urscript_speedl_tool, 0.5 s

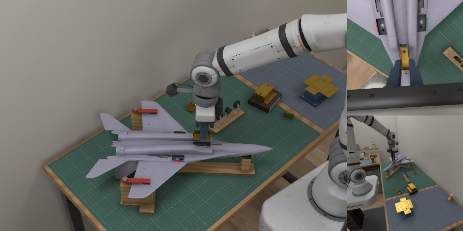R 80 966 880, 1 100 0, 5 0 100, 14. Camera 1131, 0 72 70, 100 0 0

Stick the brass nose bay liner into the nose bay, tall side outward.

speedl(in_tool([0.000, 0.000, 0.012, 0.00, 0.00, 0.00]), a=5)
rq_move(255)
